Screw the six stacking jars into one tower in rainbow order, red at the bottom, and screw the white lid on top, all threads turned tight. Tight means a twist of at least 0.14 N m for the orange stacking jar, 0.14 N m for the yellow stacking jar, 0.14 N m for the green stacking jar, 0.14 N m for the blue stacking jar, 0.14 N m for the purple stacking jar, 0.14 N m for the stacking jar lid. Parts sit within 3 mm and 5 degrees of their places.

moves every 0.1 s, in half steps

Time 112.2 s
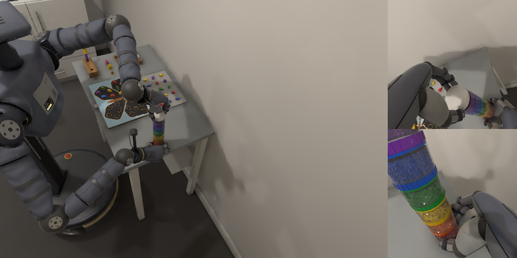C552 R487748415507565576600500490040t516516624i524573625m506570625r490543556l478542551e409728319 L487698419501600500435500424041t515483624i524426625m506427625r490458556l478459552e443640477

R510506503502448501500 L504510501500616503500e498516610
R513506503500450500500e545456498 L504510501499614502500e493524606
R512506505500450500500e536488522 L504510501499612502500e491532599
R511504506502450501500 L503510500500610503500e490542590
R508504509502452501500 L503510500502604501500e493546572
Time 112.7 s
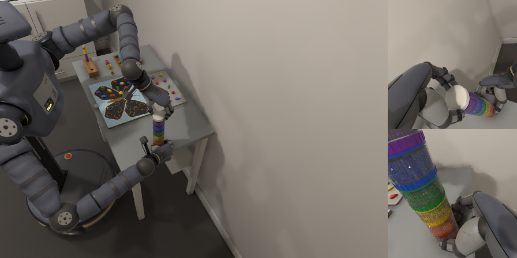C552 R488748415470565570592500540040t516516624i524573625m506570625r490543556l478542551e420718319 L487698418500600500404500528041t514483624i524426625m506427625r490457556l478459551e441646503

R506504508502456501500 L503510500500598500500e496548551
R505504507500458500500 L502510501499592502500e502550533
R505504509500460500500 L503510500499590502500
R505504509499460502500 L503510500500590500500e518570494
R505504509500458503500 L503508500500594500500e528600469
